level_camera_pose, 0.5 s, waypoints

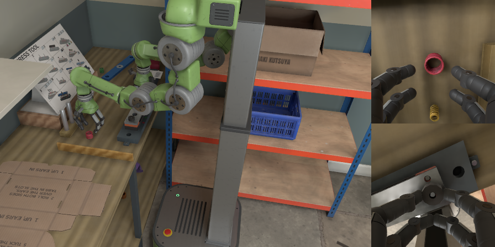R -167 901 1337, 0 100 0, 54 0 84, 20, tips 18 -18 146, 18 18 147, -18 5 141, -18 -5 141. L -393 938 1163, 1 100 0, -96 1 28, 47, tips 18 32 147, 18 -32 147, -18 -32 147, -18 32 146. Base. Camera 985, 2 62 79, 100 -3 0
R458725584500600500554500584020t500500500i500500500m500500500r500500500 L402735541501600500404501528047t500500500i500500500m500500500r500500500 B500500500

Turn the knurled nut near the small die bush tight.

R458725584500600500554500584042t500485499i500507499m500481489r500519489
